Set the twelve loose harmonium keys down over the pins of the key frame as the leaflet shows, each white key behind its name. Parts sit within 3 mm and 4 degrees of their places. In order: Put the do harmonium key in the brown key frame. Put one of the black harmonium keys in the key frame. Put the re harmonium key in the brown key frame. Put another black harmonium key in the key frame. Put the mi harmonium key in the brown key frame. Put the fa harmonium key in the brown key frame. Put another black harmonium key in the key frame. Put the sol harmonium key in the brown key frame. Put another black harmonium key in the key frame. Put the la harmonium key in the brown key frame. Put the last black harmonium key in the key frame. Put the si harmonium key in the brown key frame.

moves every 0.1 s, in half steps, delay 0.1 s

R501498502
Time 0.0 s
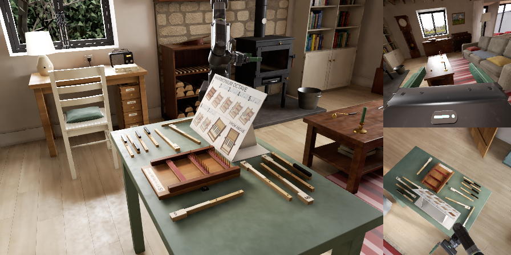C523 R590568651596507527526504404110e542492697

B500499501
B501496502
B502492504
B502488507
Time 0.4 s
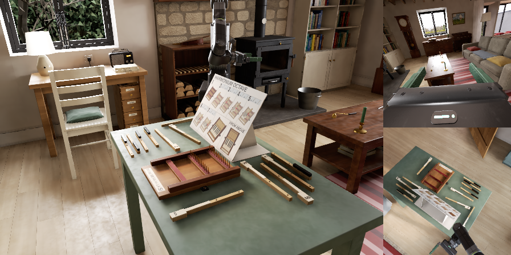C523 R589568652596507527527504404110e541492697

B503484509
B504480511
B504476513
B505472515
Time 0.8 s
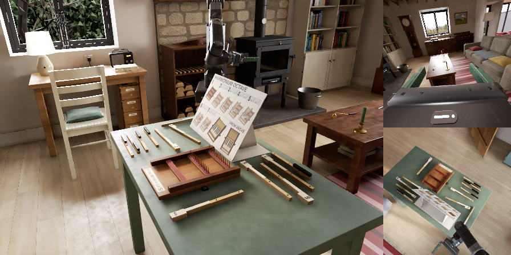C523 R584568653595507530530504405110e535492696

B506469517
B507465519
R498500502 B508462521
B509459523
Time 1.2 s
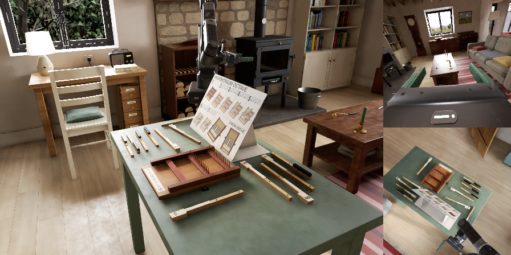C523 R575568654593507536536504407110e523492695

B509455525
B509452527
B510449528
B511447530
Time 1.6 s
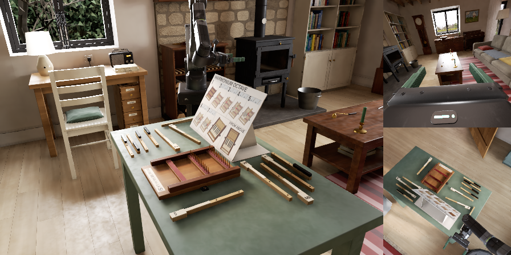C523 R562568655590507543543504410110e507492691

B512444531
B513441532
B513439534
B513438535
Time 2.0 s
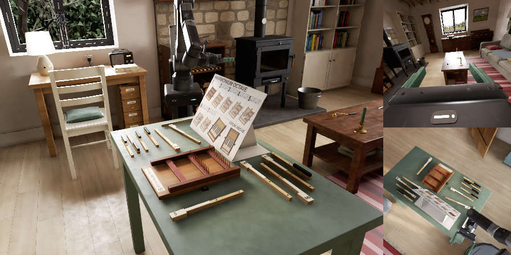C523 R546568655585507552552504415110e487492685

B514436536
B514433537
B515432538
B515431538
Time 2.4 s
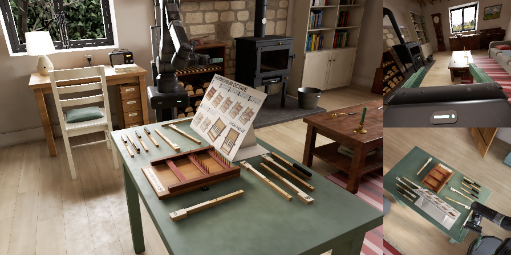C523 R528568653578507562562504421110e467492676

B515430539
B515429540
B516428540
B516428540
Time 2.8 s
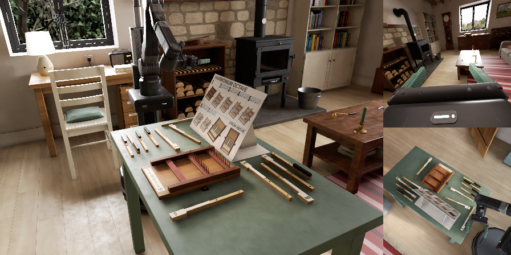C523 R509568648570507571571504429110e445492664

B516428540
B516428540
B515428540
B515428540
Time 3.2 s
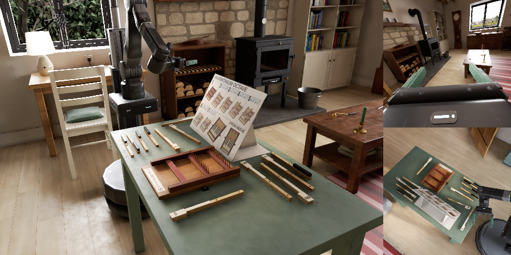C523 R491568641561507579579504439110e425492649

B515429540
B516430539
B515431538
B515432538
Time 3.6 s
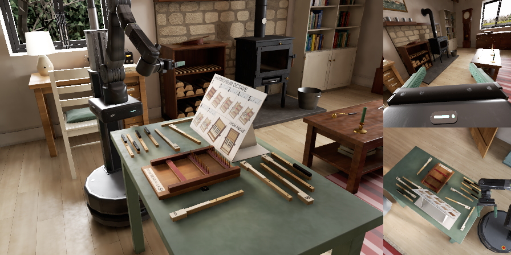C523 R474568632551507586586504449110e408492632

B514434537
B514435536
B513437535
B513439534
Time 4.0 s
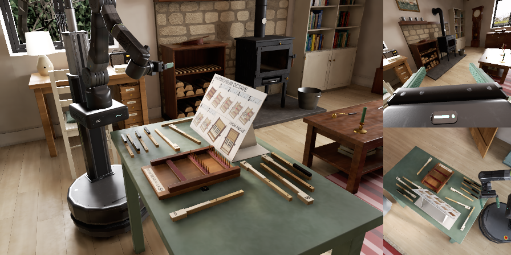C523 R459568622541507591591504459110e394492614

B512442532
B512444531
B511447530
B510450528
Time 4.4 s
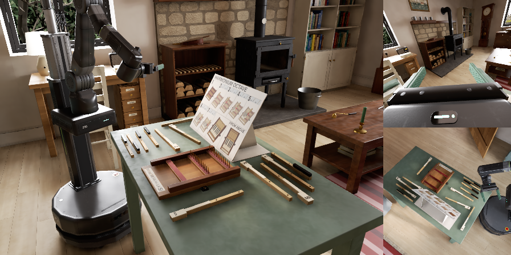C523 R448568612532507595595504468110e383492598

B510453526
B509455525
B508458523
B507462521
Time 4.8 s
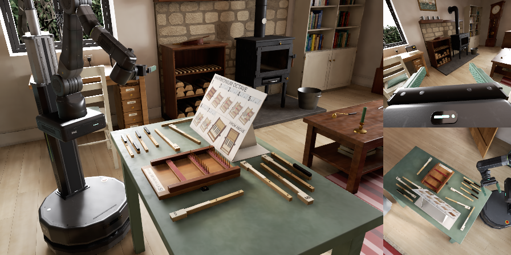C523 R439568603524507597597504475110e376492584

B507466519
B506469517
B506473515
B505477513
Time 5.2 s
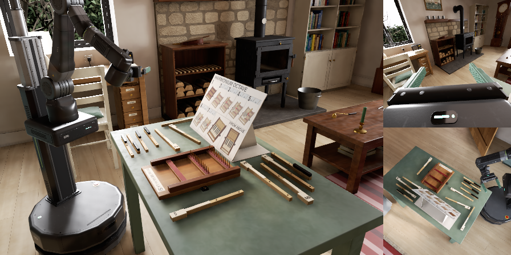C523 R434568596519507598598504481110e372492574

B504480511
B503484509
B502488507
B501492504
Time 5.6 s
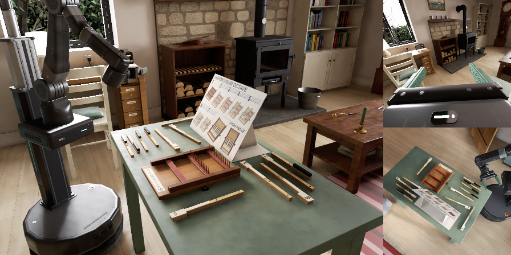C523 R431568593516507598599504484110e370492569

hold
B501498501
B503496504
B505492507
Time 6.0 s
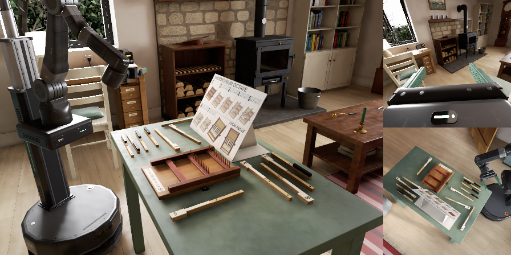C523 R431568592515507599599504484110e370492567

B508487509
B511483512
B514479516
B516475519
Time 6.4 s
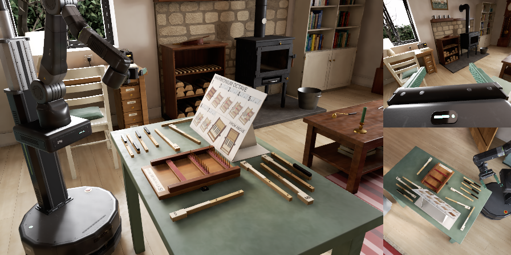C523 R431568588512507599599504488110e371492561

B518472521
B521468524
B524465527
B526461530
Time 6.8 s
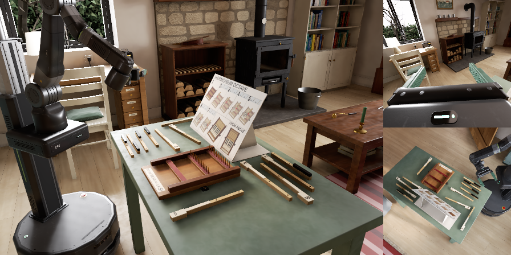C523 R432568580504507600600504495110e374492549

B528458532
B530455534
B532453536
B534451538
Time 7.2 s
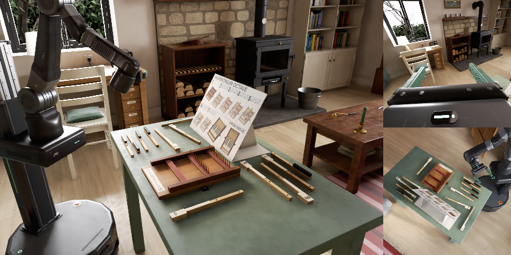C523 R434568569494507600600504506110e380492531

B535449539
B536446541
B538444543
B540443544
